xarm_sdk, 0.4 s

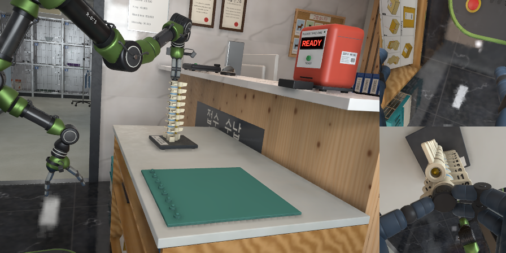R 611 209 1040, -1 -2 -100, -27 -96 2, 18, tips 0 -18 128, 12 18 130, -12 17 131. L 166 227 548, 24 2 -97, -97 -7 -24, 126, tips 0 75 145, 12 -74 147, -12 -74 147. Base. Camera 172 -1076 1118, 38 90 -21, 93 -36 9
right.set_servo_cartesian([611.0, 208.7, 1040.3, 179.0, 0.3, -15.4])
right.set_gripper_position(122)
right.move_thumb(0.0, -17.6, 127.6)
right.move_index(11.5, 17.9, 130.0)
right.move_middle(-11.5, 17.2, 130.6)
left.set_servo_cartesian([165.6, 227.1, 547.8, -165.9, -0.1, -85.7])
left.set_gripper_position(850)
left.move_thumb(0.0, 75.2, 145.4)
left.move_index(11.5, -74.1, 146.5)
left.move_middle(-11.5, -74.1, 146.5)
base.move(0.0, 0.0, 0.0)

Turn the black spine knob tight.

right.set_servo_cartesian([608.5, 209.7, 1041.4, 179.9, -0.2, -6.2])
right.set_gripper_position(154)
right.move_thumb(0.0, -19.9, 127.9)
right.move_index(11.5, 20.0, 130.1)
right.move_middle(-11.5, 20.3, 130.7)
left.set_servo_cartesian([165.3, 227.2, 547.8, -165.9, 0.0, -85.7])
base.move(-0.1, -0.1, 0.0)
